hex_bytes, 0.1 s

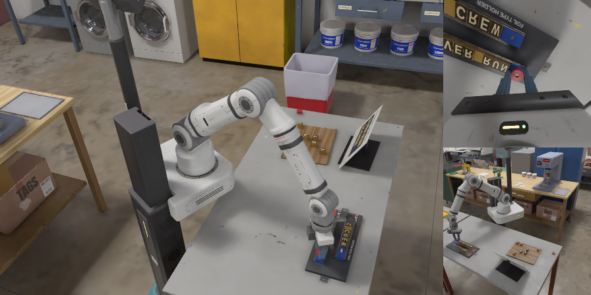R 219 1193 951, 0 100 0, 9 0 -100, 27. Base. Camera 1244, -5 61 79, 100 9 0

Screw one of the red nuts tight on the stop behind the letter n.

7FF7FF8007EA80F9BBD73800800800
